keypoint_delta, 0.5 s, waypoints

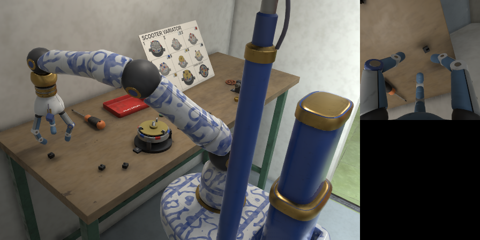R -371 594 889, 1 100 0, -99 1 15, 57, tips 0 -44 147, 30 17 147, -27 16 147. Base. Camera 667, 3 50 86, 100 -6 0

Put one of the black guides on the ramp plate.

R490528498472500503522499496t500515499i486492498m511494498 B500500500
